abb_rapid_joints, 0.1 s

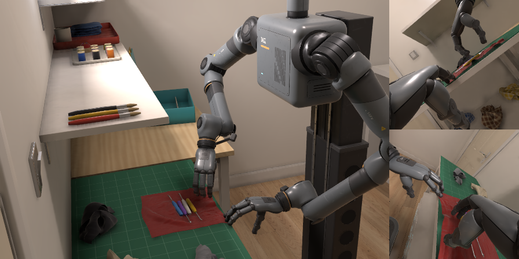R joints 23 57 -81 123 9 -34 34, 346 -38 829, 3 3 -100, 50 87 4, 51, tips 17 14 124, 27 81 125, 6 83 124, -16 83 121. L joints -32 30 -45 88 -123 -45 142, 284 97 758, 62 -7 -78, -78 7 -62, 96, tips 17 11 122, 29 -105 124, 6 -105 125, -18 -105 121. Torso joints 757. Base. Camera 732 1206 1581, -25 -89 -38, -95 29 -6
T_ROB_R: MoveAbsJ [22.7,57.1,-81.0,122.6,8.8,-34.3,34.1], vmax, fine, tool0;
T_ROB_R: g_MoveTo 51.3;
T_ROB_R: Set_thumb [17.0,14.0,123.8];
T_ROB_R: Set_index [26.7,81.0,124.6];
T_ROB_R: Set_middle [5.6,82.6,124.4];
T_ROB_R: Set_ring [-15.8,82.7,121.2];
T_ROB_L: MoveAbsJ [-31.7,29.8,-45.1,87.7,-122.9,-44.9,142.4], vmax, fine, tool0;
T_ROB_L: g_MoveTo 96.0;
T_ROB_L: Set_thumb [16.8,11.2,122.3];
T_ROB_L: Set_index [28.9,-104.6,124.0];
T_ROB_L: Set_middle [5.6,-105.2,124.5];
T_ROB_L: Set_ring [-17.8,-104.7,121.4];
Set_torso [756.9];
Set_base [0.0,0.0,0.0];

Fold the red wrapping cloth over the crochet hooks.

T_ROB_R: MoveAbsJ [31.1,56.1,-85.9,121.3,18.1,-32.5,27.5], vmax, fine, tool0;
T_ROB_R: g_MoveTo 51.5;
T_ROB_R: Set_thumb [17.0,12.8,123.6];
T_ROB_R: Set_index [27.0,80.4,124.4];
T_ROB_R: Set_middle [5.6,81.4,124.3];
T_ROB_R: Set_ring [-15.9,82.0,121.2];
T_ROB_L: MoveAbsJ [-31.7,29.8,-45.1,87.7,-122.7,-44.6,142.3], vmax, fine, tool0;
T_ROB_L: g_MoveTo 95.7;
T_ROB_L: Set_thumb [16.7,11.3,122.4];
T_ROB_L: Set_index [29.0,-104.1,123.8];
T_ROB_L: Set_middle [5.6,-102.7,124.4];
T_ROB_L: Set_ring [-17.4,-104.8,121.4];
Set_base [0.1,0.0,0.0];
